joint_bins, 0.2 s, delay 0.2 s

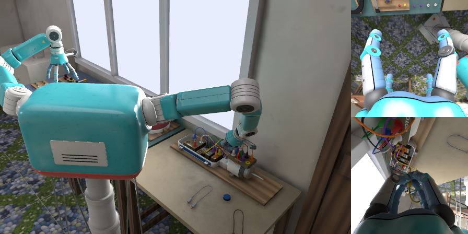R joints 68 130 -123 115 -15 23 -2, 230 -571 231, 52 25 -81, -36 93 6, 2, tips 0 -2 121, 6 0 123, 0 14 120, -12 0 121. L joints 79 62 -41 108 -77 115 -24, 406 259 474, 1 0 -100, 0 -100 0, 126, tips 0 73 123, 73 0 123, 0 -73 123, -73 0 123. Torso joints 568. Base. Camera -930 -368 1046, 86 4 -50, 5 -100 2

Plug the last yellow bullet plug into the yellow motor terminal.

146 125 99 106 166 135 138 0 128 129 127 127 128 127 128 128 127 129 128 127 128 128 128 128 128 128 128 255 128 128 128 128 128 128 128 128 128 128 128 128 128 128 128 128
